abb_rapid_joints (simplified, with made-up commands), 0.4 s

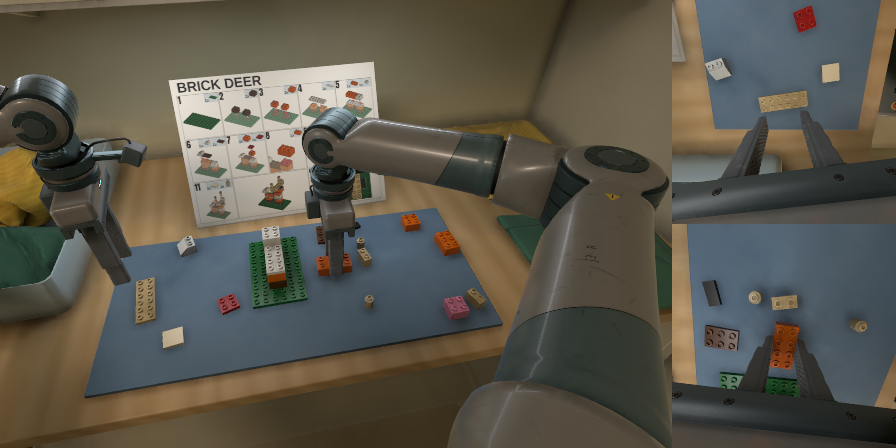R joints 85 42 -90 102 85 -87 -34, 607 -225 29, 0 0 -100, -100 -8 0, 31. L joints 100 32 -99 109 -83 84 0, 561 120 110, 0 0 -100, -97 -24 0, 48. Torso joints 585. Camera 94 -183 585, 74 -7 -67, -10 -100 -1
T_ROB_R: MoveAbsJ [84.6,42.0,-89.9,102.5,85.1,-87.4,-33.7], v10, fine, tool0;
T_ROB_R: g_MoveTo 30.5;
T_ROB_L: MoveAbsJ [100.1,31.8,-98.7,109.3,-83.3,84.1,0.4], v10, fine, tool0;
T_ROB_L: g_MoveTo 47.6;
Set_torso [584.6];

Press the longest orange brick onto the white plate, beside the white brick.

T_ROB_R: MoveAbsJ [87.4,41.2,-87.8,103.1,88.1,-90.8,-20.3], v100, fine, tool0;
T_ROB_R: g_MoveTo 20.5;
T_ROB_L: MoveAbsJ [98.8,25.6,-98.3,96.6,-82.9,84.7,-2.6], v150, fine, tool0;
